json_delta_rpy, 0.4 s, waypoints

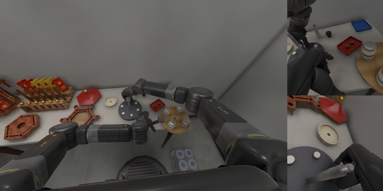R 535 62 34, 0 0 -100, 58 82 0, 6, tips 16 31 124, 16 59 125, 7 45 62, -10 43 56, -22 42 51. L 341 -80 65, 8 -42 -91, -98 -18 0, 72, tips 15 12 123, 15 -106 124, 6 -44 75, -10 -40 66, -22 -39 60. Base. Head -6 50. Camera 73 -8 653, 63 -6 -78, -10 -99 0

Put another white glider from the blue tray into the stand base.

{"right": {"position": {"x": 0.4, "y": -0.2, "z": 0.8}, "grip": 0.11, "thumb": {"thumb_x": -0.1, "thumb_y": -2.6, "thumb_z": 0.0}, "index": {"index_x": 0.2, "index_y": 2.9, "index_z": 0.1}, "middle": {"middle_x": 0.0, "middle_y": 0.0, "middle_z": -0.1}, "ring": {"ring_x": -0.1, "ring_y": 0.2, "ring_z": 0.0}, "little": {"little_x": 0.7, "little_y": -1.0, "little_z": 0.7}}, "left": {"position": {"x": 0.4, "y": -0.7, "z": -0.6}, "rotation": {"roll": 0.0, "pitch": 0.0, "yaw": -0.1}, "thumb": {"thumb_x": -0.2, "thumb_y": -0.5, "thumb_z": 0.4}, "index": {"index_x": 0.2, "index_y": 0.8, "index_z": 0.2}, "middle": {"middle_x": 0.0, "middle_y": 0.0, "middle_z": 0.1}, "ring": {"ring_x": 0.0, "ring_y": -0.1, "ring_z": 0.0}, "little": {"little_x": 0.2, "little_y": 0.1, "little_z": 0.0}}, "base": {"forward": 0.3, "left": 0.0, "turn_left": 0.0}, "head": {"pan": 0.1, "tilt": -0.1}}
